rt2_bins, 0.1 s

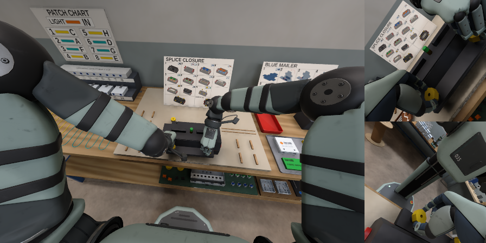R 398 -78 100, 0 0 -100, -97 26 0, 13, tips 12 21 104, 13 56 105, 5 36 58, -9 34 52. L 397 81 102, 0 0 -100, -100 9 0, 12, tips 13 -22 104, 13 -58 105, 6 -36 59, -8 -34 53. Base. Head 6 49. Camera 132 8 584, 65 7 -75, 10 -99 0

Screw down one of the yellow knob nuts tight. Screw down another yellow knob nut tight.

0 128 128 127 128 128 97 255 128 128 128 128 128 128 128 128 127 128 128 128 128 128 128 128 128 97 255 128 128 128 128 129 128 128 128 128 128 128 127 128 128 128 128 128
